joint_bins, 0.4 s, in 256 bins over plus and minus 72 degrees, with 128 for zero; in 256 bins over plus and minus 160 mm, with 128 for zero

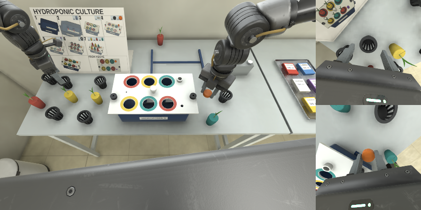R joints 107 38 -119 127 -68 0 42, 423 -259 956, 0 0 -100, -72 -69 0, 34. L joints 101 35 -125 68 -67 18 -117, 615 404 935, 0 1 -100, -88 -47 0, 75. Torso joints 768. Base. Camera 116 -8 1446, 49 -6 -87, -12 -99 0

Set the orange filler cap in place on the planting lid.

137 120 131 121 128 141 67 0 129 128 128 128 128 128 128 174 126 128 128 128
